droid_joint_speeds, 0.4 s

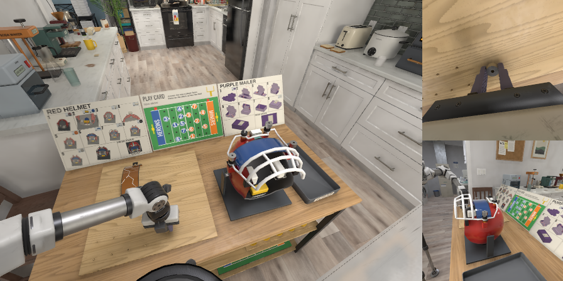R joints -62 98 120 136 107 65 -59, 545 3 31, 0 1 -100, -30 -95 -1, 24. Torso joints 688. Base. Head -25 43. Camera 245 -35 704, 66 -31 -68, -43 -90 0

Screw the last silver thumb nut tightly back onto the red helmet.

[-0.12, 0.26, -0.47, 0.16, -0.50, 0.14, -0.19, 1.00, 0.000, 0.000, 0.000, 0.000, 0.00, 0.00]
